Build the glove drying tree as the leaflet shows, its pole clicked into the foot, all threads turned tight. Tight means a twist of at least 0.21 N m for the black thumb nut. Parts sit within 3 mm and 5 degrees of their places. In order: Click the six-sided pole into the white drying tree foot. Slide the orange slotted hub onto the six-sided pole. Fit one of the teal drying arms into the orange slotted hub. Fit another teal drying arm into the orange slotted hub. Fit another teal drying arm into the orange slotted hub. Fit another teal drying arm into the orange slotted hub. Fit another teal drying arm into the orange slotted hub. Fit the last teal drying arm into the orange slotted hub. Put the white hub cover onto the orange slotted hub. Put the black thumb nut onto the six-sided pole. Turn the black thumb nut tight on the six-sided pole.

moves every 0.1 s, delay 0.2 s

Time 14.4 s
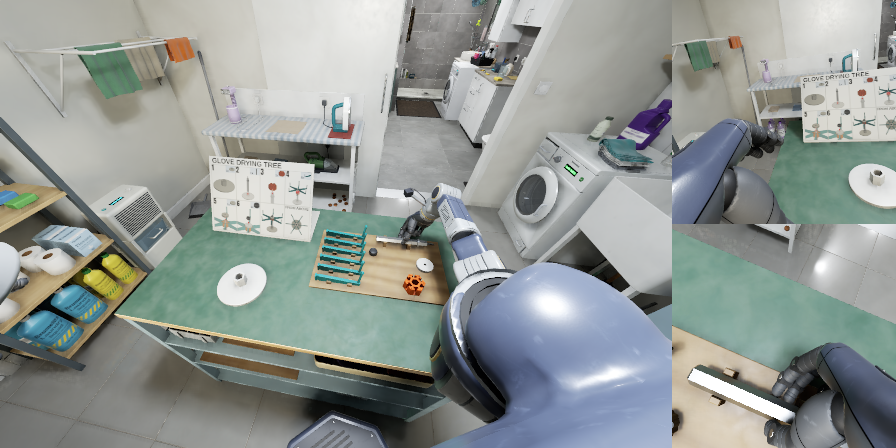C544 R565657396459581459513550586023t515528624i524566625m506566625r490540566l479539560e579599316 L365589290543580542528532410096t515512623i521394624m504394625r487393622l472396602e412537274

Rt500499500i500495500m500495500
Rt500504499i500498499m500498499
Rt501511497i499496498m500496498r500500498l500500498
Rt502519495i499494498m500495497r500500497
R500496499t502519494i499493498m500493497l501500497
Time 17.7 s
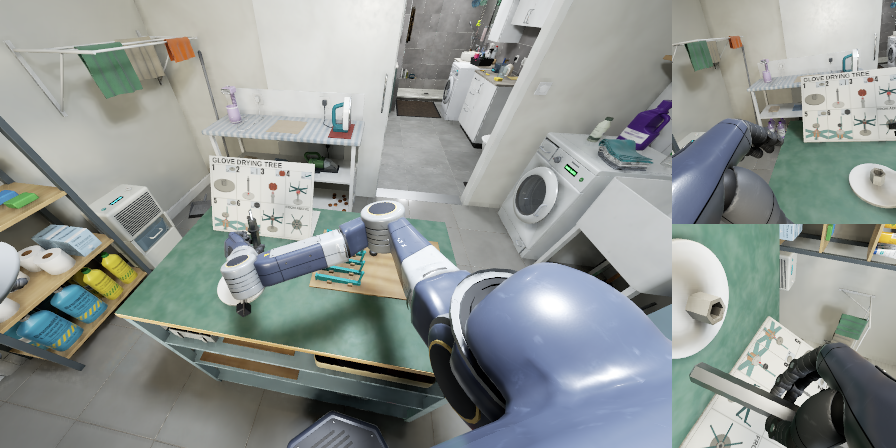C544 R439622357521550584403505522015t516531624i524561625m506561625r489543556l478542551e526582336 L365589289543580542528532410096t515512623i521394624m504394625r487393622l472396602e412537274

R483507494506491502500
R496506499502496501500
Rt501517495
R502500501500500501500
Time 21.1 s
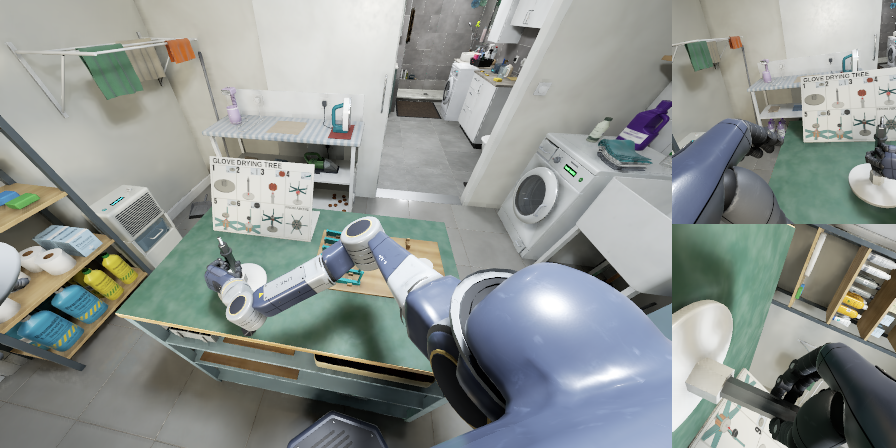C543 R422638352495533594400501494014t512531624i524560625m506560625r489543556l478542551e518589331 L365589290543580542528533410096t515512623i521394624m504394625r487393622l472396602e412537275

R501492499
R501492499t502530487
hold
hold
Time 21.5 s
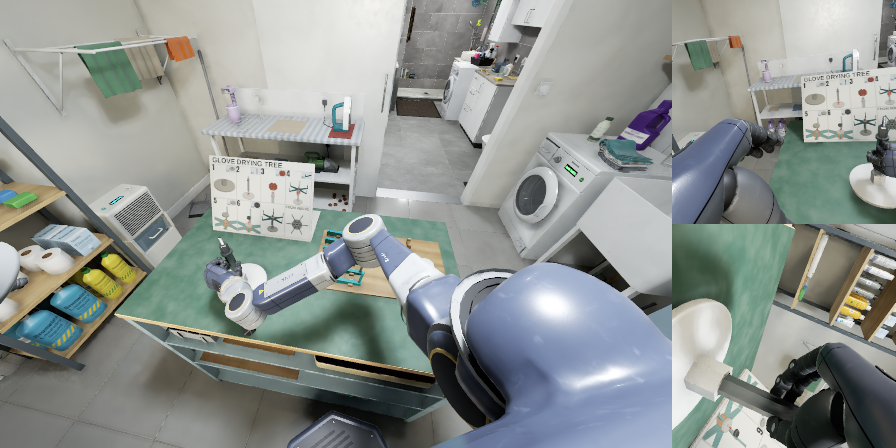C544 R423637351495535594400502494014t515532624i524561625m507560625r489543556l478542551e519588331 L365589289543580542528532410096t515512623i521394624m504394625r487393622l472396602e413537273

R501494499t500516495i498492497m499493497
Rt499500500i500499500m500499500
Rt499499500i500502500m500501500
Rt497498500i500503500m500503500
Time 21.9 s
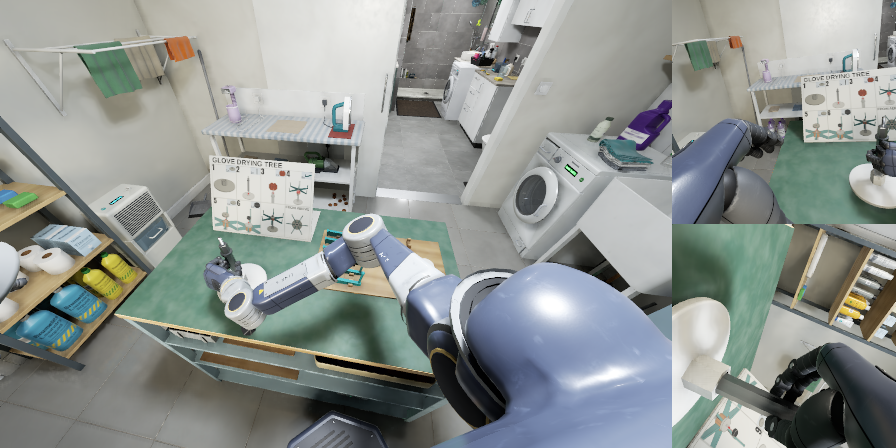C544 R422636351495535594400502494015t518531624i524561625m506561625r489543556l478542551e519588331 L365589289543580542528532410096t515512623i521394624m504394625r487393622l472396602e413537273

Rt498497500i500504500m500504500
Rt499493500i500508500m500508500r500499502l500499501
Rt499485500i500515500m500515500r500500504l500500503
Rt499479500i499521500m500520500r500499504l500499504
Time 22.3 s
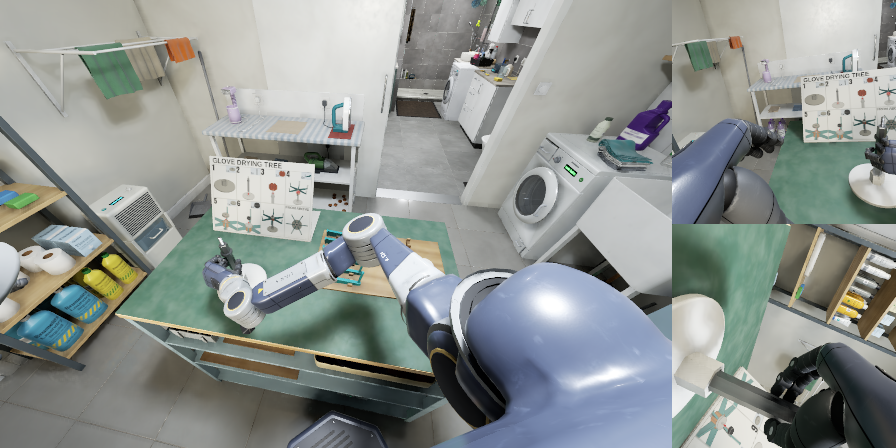C544 R422635352495534594400501494022t516528625i525565626m507564625r489543556l478542551e519587332 L365589290543580542528533410096t515512623i521394624m504394625r487393622l472396602e412537274

Rt500480500i499521500m500521500l501497504
Rr501497504l501498505
Rr501498504
Rr500499504
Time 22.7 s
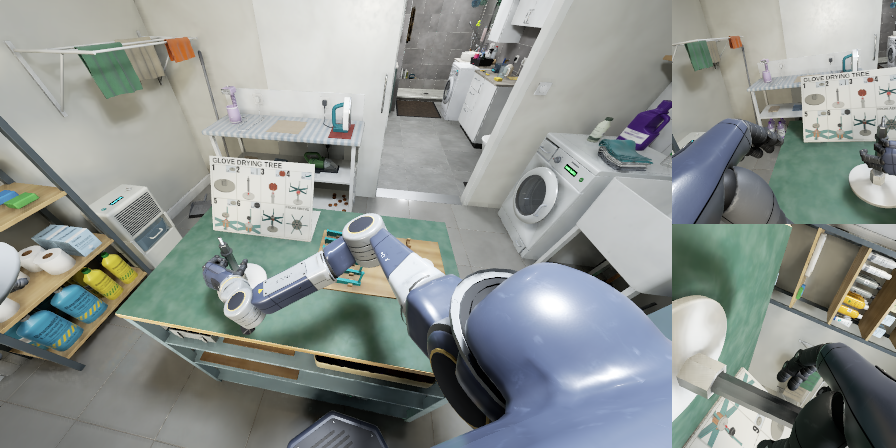C544 R422635352495534594400502494067t515506625i524588626m507587626r490542561l478539556e519588332 L365589290543580542528532410096t515512623i521394624m504394625r487393622l472396602e412537274

Rr500500502l500500502
Rr500500502
R502498497
R502496492
R502491487
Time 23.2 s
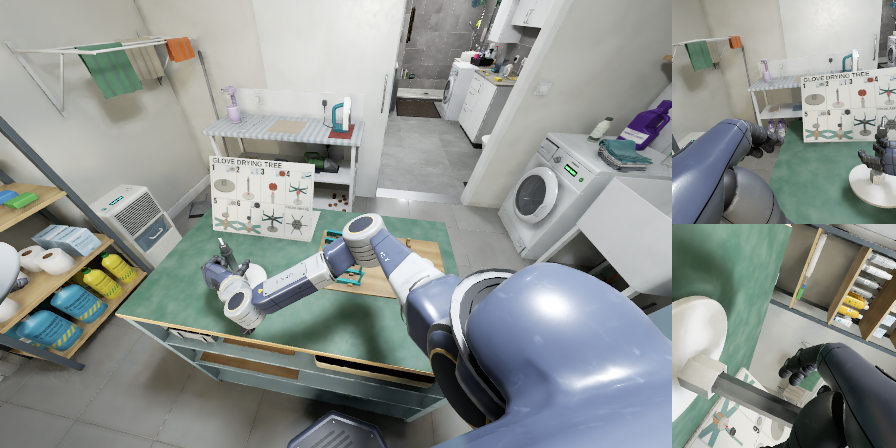C544 R422635352495534594400502494074t515502625i524591626m507591625r490540566l478539560e519588332 L365589290543580542528532410096t515512623i521394624m504394625r487393622l472396602e412537274

R502485481
R502472482e495487504
R501456489e497477508
R501446496e500474509
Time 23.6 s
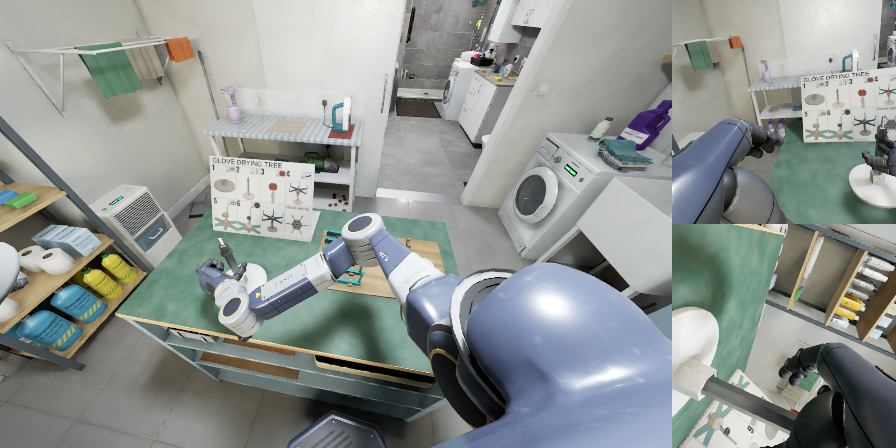C544 R423630345495535594400502494074t515502625i524591626m507591625r490540566l478539560e518587332 L365589290543580542528532410096t515512623i521394624m504394625r487393622l472396602e412537274

R503443499e502474508
R512449500498504500500e504476507
R526463501496510500500e507483506
R541479502494515500500e510493504
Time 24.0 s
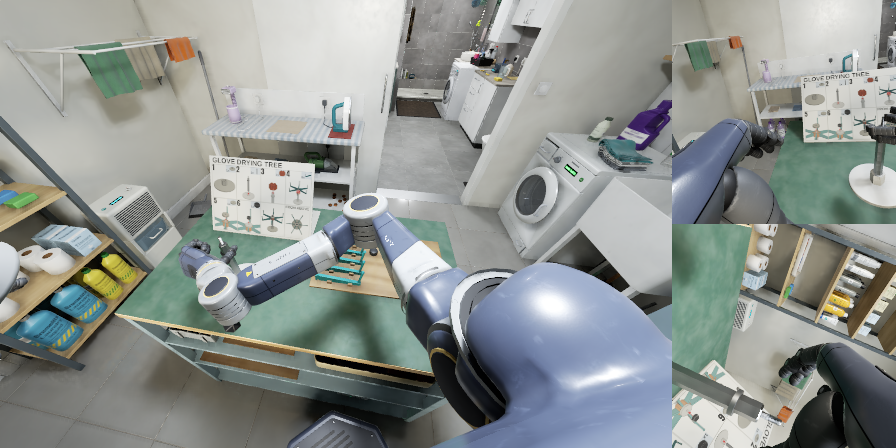C544 R423607343495535594400502494074t515502625i524591626m507591625r490540566l478539560e518577335 L365589290543580542528532410096t515512623i521394624m504394625r487393622l472396602e412537274

R552490502492519501500
R559496503491522502500
R561499504490524503500
R562499504490524503500e524510502
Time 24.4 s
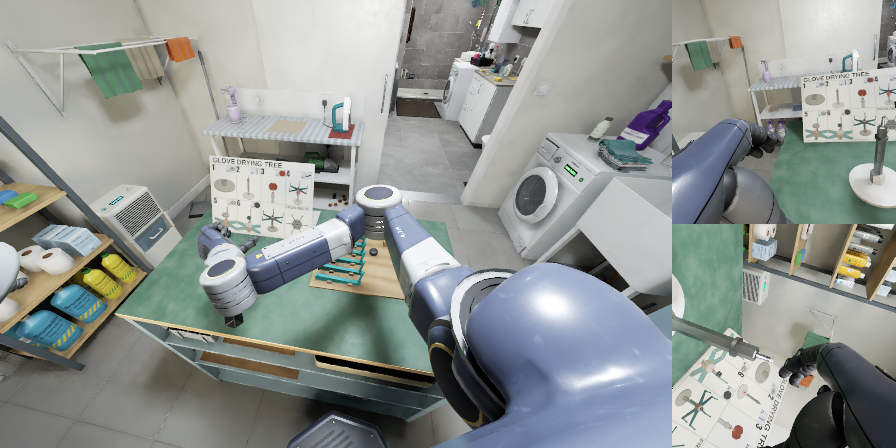C544 R443599344516545588402501518074t515502625i524591626m507591625r490540566l478539560e524573338 L365589290543580542528532410096t515512623i521394624m504394625r487393622l472396602e412537274

R562499503491524504500e526509501
R561499503492524505500e528510500
R561500504492523505500e533490503
R562501504492523506500e541464506
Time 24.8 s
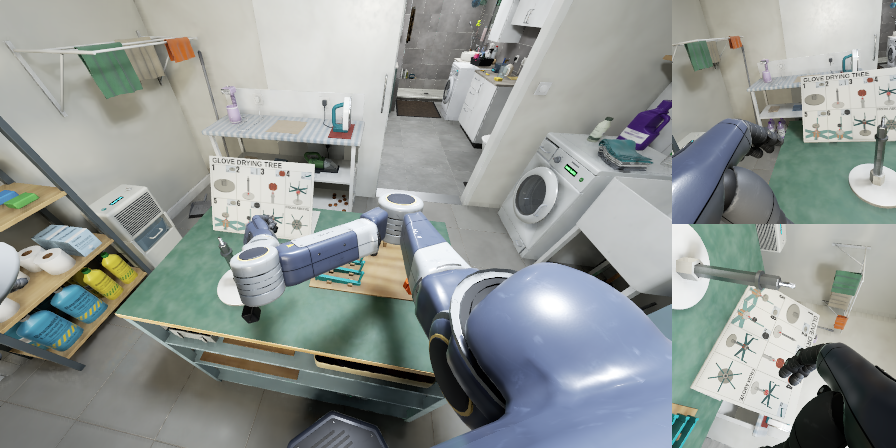C544 R470599345541558571413501550074t515502625i524591626m507591625r490540566l478539560e534577338 L365589290543580542528532410096t515512623i521394624m504394625r487393622l472396602e412537274

R562502504493524507500e546456503
R559510504494523507500e546465496
R555520504494521507500e546470491
R553529504495520507500e542469486
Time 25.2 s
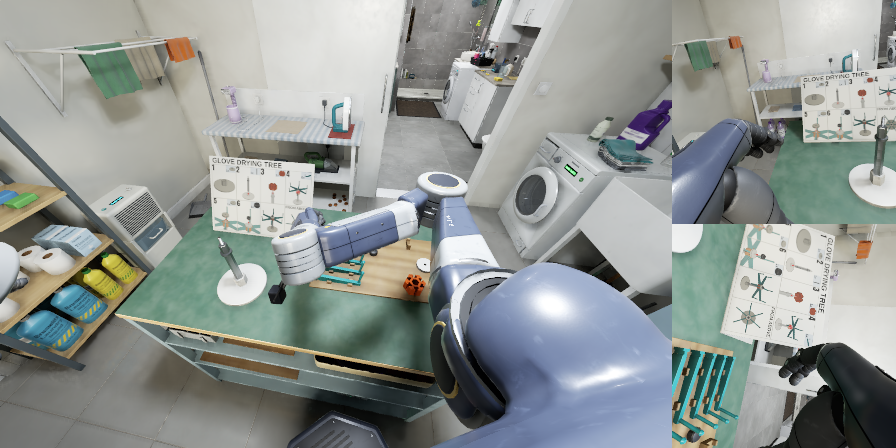C544 R497601346555569547435500576074t515502625i524591626m507591625r490540566l478539560e552566339 L365589290543580542528532410096t515512623i521394624m504394625r487393622l472396602e412537274

R552533503496519507500e540476483
R551534503496518507500e542497479
R550535503497518508500e545512475
R551536502498518508500e544516471
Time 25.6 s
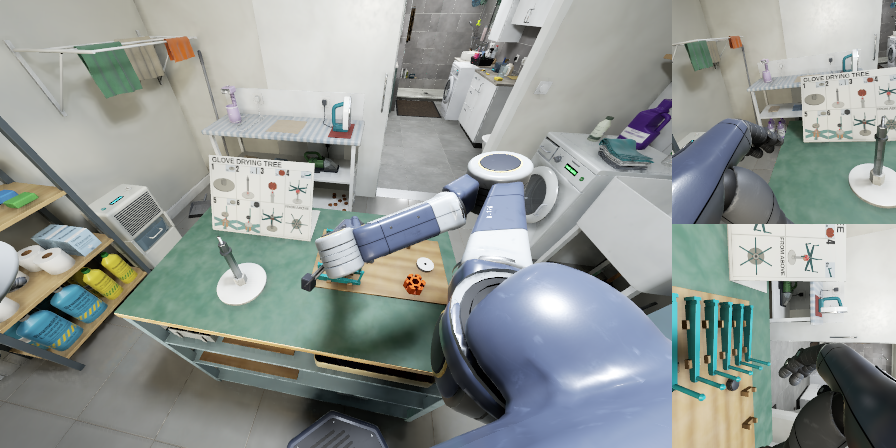C544 R520613347558578526459500591074t515502625i524591626m507591625r490540566l478539560e571553334 L365588290543580542528532410096t515512623i521394624m504394625r487393622l472396602e412537274

R551535502499518508500
R551535502499518508500e541521460
R550536502499518508500e536518459
R547535502500516507500
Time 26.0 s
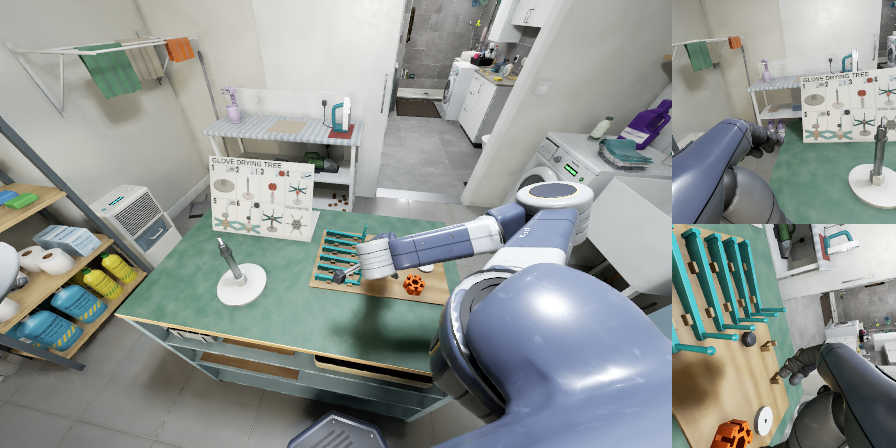C544 R542630348552585507486500599074t515502625i524591626m507591625r490540566l478539560e591559321 L365588290543580542528532410096t515512623i521394624m504394625r487393622l472396602e412537274

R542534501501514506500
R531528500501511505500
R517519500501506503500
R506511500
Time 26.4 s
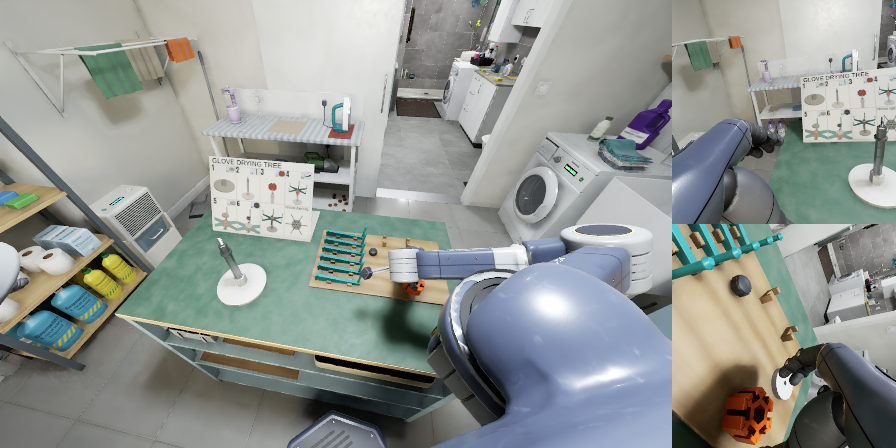C544 R561646349543590495510500600074t515502625i524591626m507591625r490540566l478539560e604567304 L365589290543580542528532410096t515512623i521394624m504394625r487393622l472396602e412537274

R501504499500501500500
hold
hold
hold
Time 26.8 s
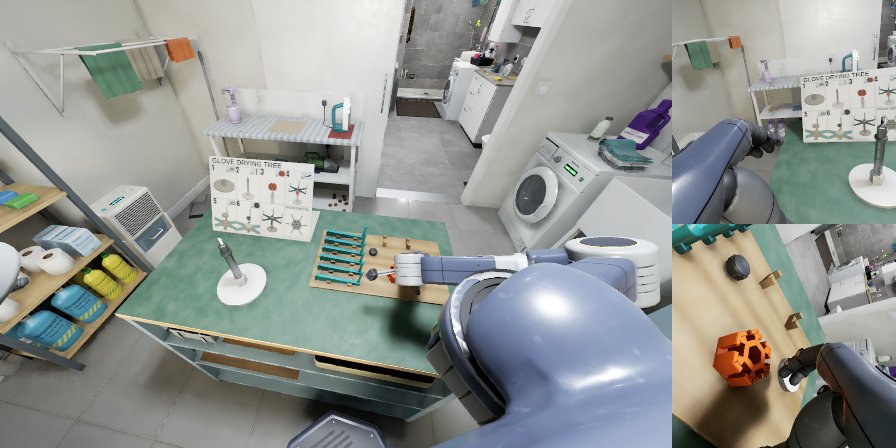C544 R564651349542591494514500599074t515502625i524591626m507591625r490540566l478539560e606570300 L365589290543580542528532410096t515512623i521394624m504394625r487393622l472396602e412537274

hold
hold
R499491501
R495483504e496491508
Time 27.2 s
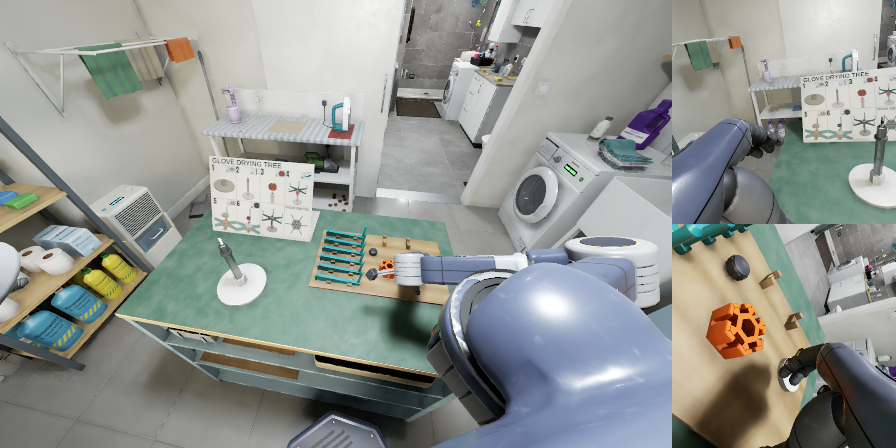C544 R564650349542591494514500599074t515502625i524591626m507591625r490540566l478539560e606570300 L365589290543580542528532410096t515512623i521394624m504394625r487393622l472396602e412537274

R483483513500501500500e488497521
R472488524500502500500e478506533
R467501530500502499500e471514538
R467512528500502499500e468519535
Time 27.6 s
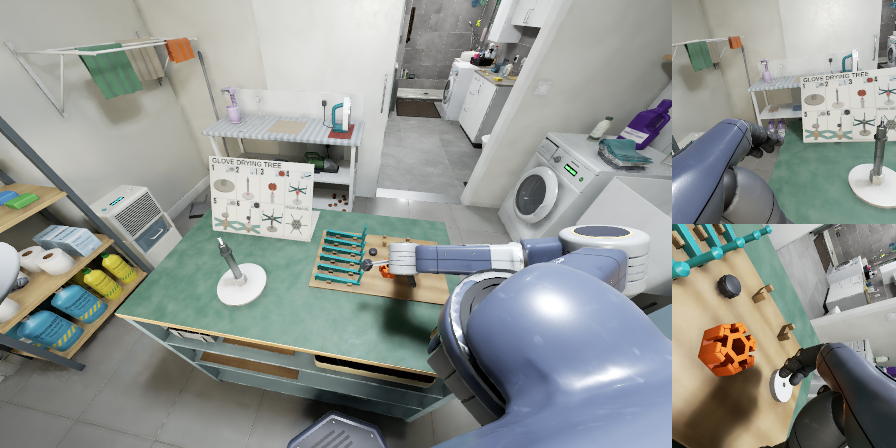C543 R559644354542591494515500599074t515502625i524591626m507591625r490540566l478539560e604568304 L365588290543580542528533410096t515512623i521394624m504394625r487393622l472396602e411537274

R478515518e476517522
R490512508501501500500e487511510
R498506501e494505504
hold
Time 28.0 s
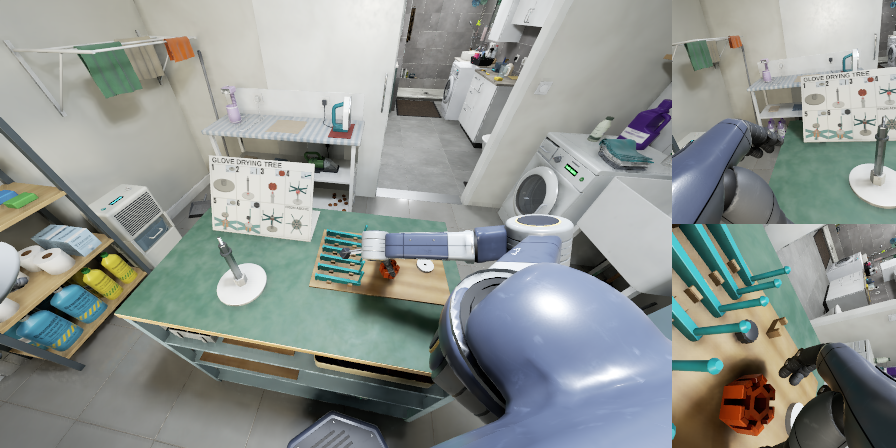C544 R548649363542590492517500599074t515502625i524591626m507591625r490540566l478539560e593574317 L365589290543580542528532410096t515512623i521394624m504394625r487393622l472396602e412537273

R500500499
hold
hold
hold
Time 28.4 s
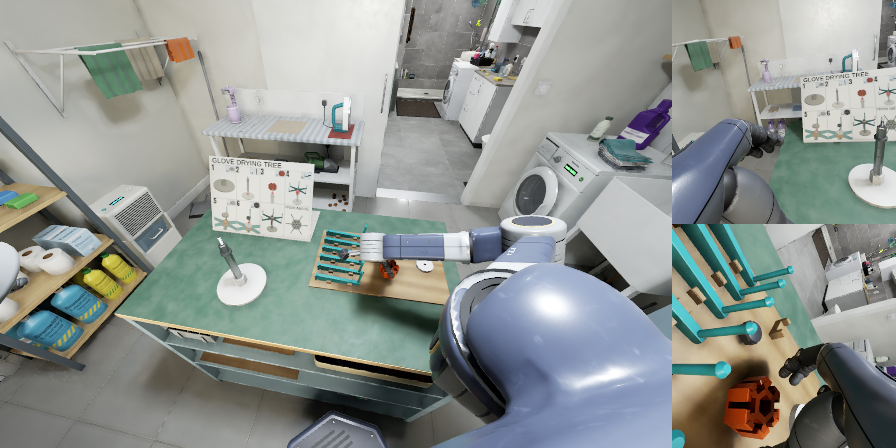C544 R547650364542590493518499598074t515502625i524591626m507591625r490540566l478539560e591575319 L365588290543580542528533410096t515512623i521394624m504394625r487393622l472396602e412537274

R500503499
R499507499
R499512500
R499514500
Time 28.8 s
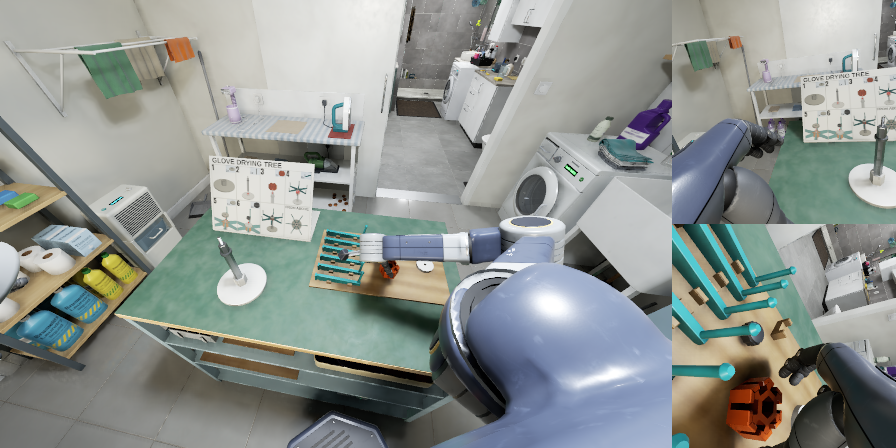C544 R547651364542590493518499598074t515502625i524591626m507591625r490540566l478539560e591576318 L365588290543580542528532410096t515512623i521394624m504394625r487393622l472396602e412537274

R500512500
R500508499
R500504499
hold
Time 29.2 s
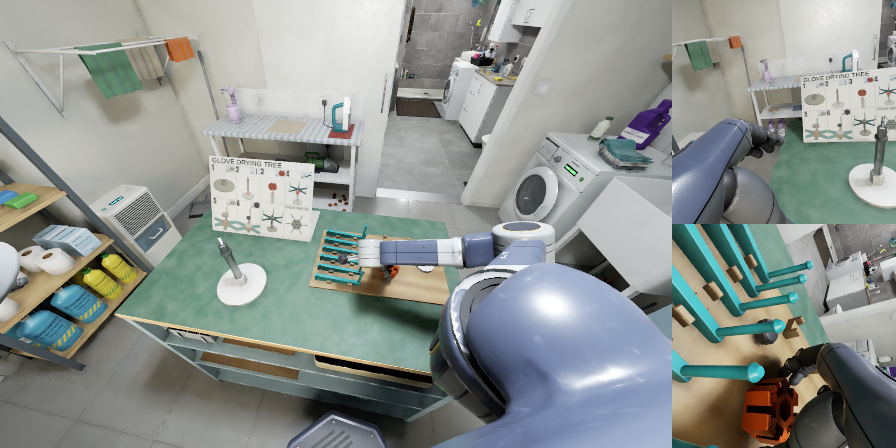C544 R547657365542590493518500598074t515502625i524591626m507591625r490540566l478539560e590579319 L365589290543580542528532410096t515512623i521394624m504394625r487393622l472396602e412537274

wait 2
Rt500507500i500493500m500492500
Rt500511500i500489500m500488500
Rt500511500i500489500m500488500
Rt500510500i500489500
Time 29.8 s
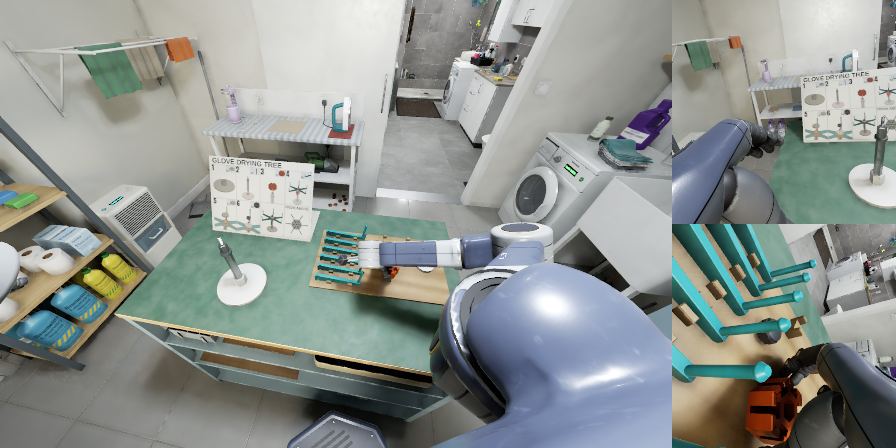C544 R546658365542590493517500598072t515503625i524590626m507590625r490540566l478539560e589580319 L365588290543580542528532410096t515512623i521394624m504394625r487393622l472396602e412537274

Rt500498500i500495500m500499500
Rt500503499i500499499m500498499
Rt500511499i499497499m500495499r500500498l501500498
Rt501519498i499495499m499492498r500500497
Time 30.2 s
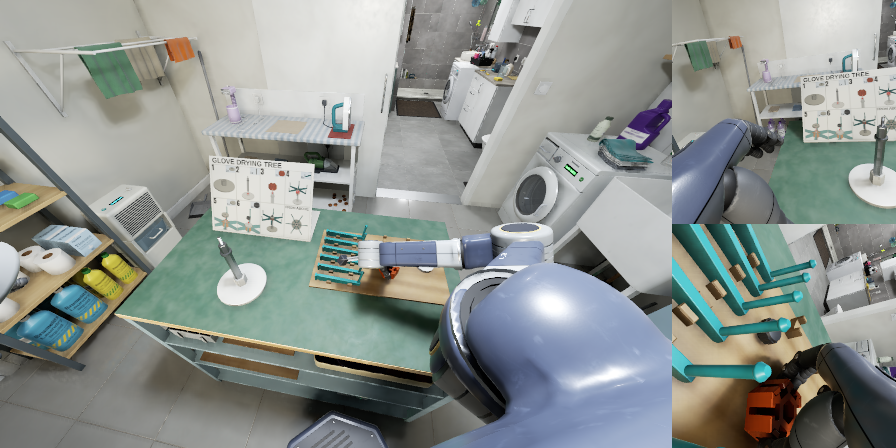C544 R546658365542590493517499598055t515510625i524579626m507580626r490540566l478539560e589580319 L365588290543580542528532410096t515512623i521394624m504394625r487393622l472396602e412537274

R501497499i499493499l501500497
R501493499t501518498i500491499m500489498r500500497l501500497
R498485498500499500500i500490499m500489498r500500497e501490503
R495477498500498500500r500500497l500500498e501486504
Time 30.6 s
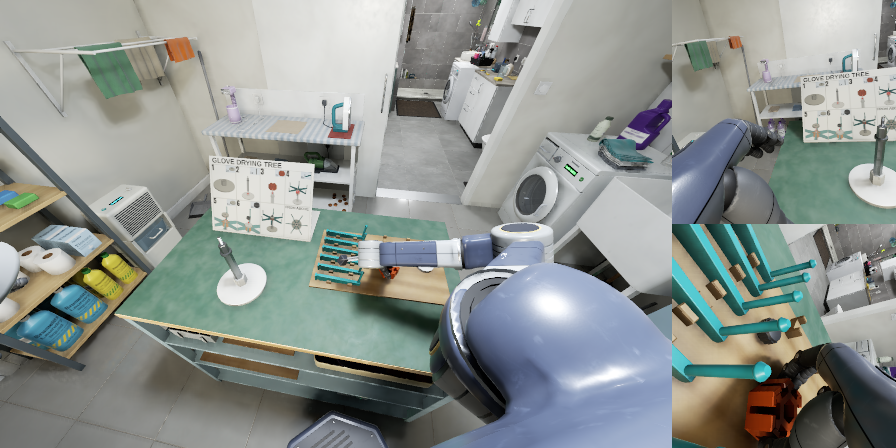C544 R546657365542590493517500598053t516512624i523580625m506580625r490540564l479539558e589580319 L365588290543580542528532410096t515512623i521394624m504394625r487393622l472396602e412537274

R486469498500495500500r500500497l500500498e499485506
R474462496500489500500e494482510
R464458494500485500500r500501497l500501498e490478514
R459455494500483500500
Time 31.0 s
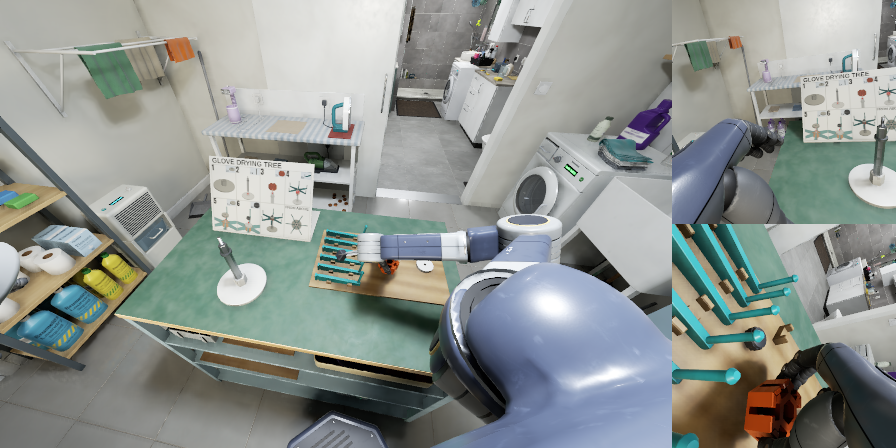C544 R544648364542590495514500599052t516512624i524579625m506579625r491540560l479539555e590575320 L365589290543580542528532410096t515512623i521394624m504394625r487393622l472396602e412537274

R457454494499482500500
R457455493499482500500m500491498r499501499l500501498
R457455493500482500500e479476516
R458454494500482500500e478475514 Le500501500
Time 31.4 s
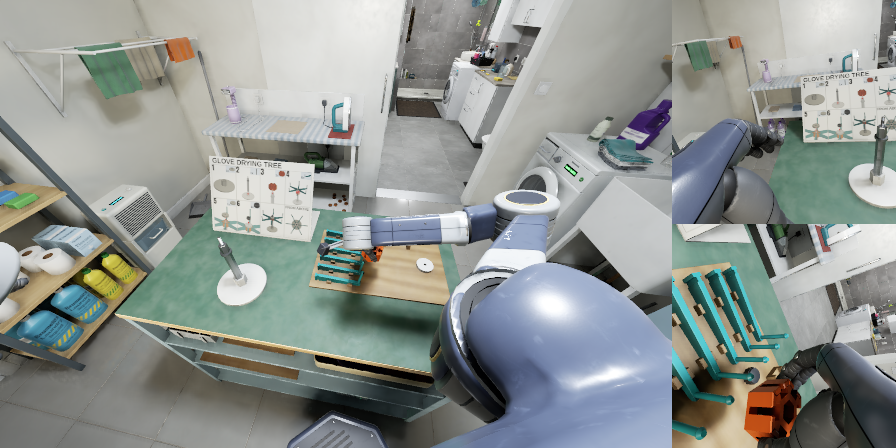C544 R526629363542590505488500599052t516512624i524579625m506579625r491540558l479540553e585566326 L365589290543580542528532410096t515512623i521394624m504394625r487393622l472396602e412537274

R458454494500482500500r500501499l500501499e477478512
R458454494500483501500e478477510
R457457494500482501500
R455462494500481500500r500501499
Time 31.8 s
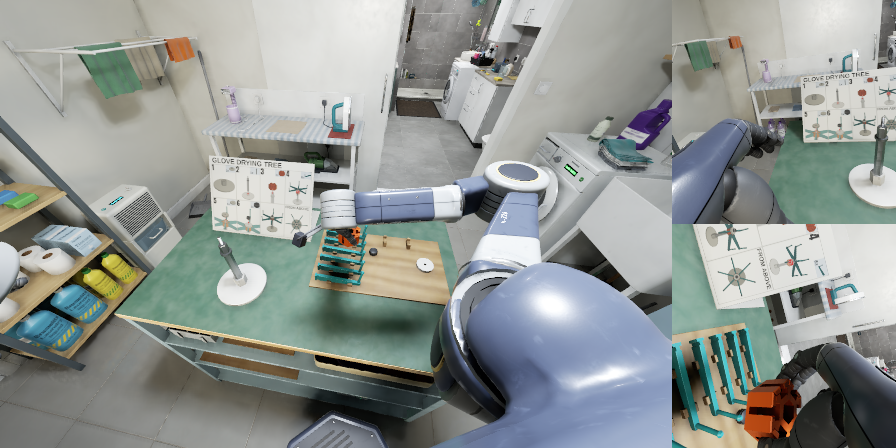C544 R507609361540590516462500592052t516512624i524579625m507579625r490541557l478541551e576555332 L365589290543580542528532410096t515512623i521394624m504394625r487393622l472396602e412537274

R451472494500479500500
R446485493500477501500e471497510
R443494492500476501500e468500509
R442498492500475500500e466503508
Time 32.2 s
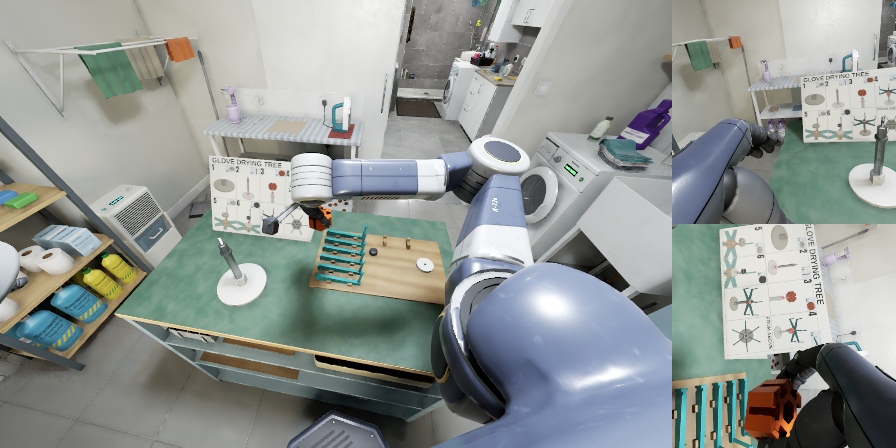C544 R486593359533590527436500577052t516512624i524579625m507579625r490542556l478542551e565548336 L365588290543580542528532410096t515512623i521394624m504394625r487393622l472396602e412537274

R442500493500475500500e466507507
R442501493500475501500e466508505
R442502493500474501500e467512504
R442504493500474501500e465513502
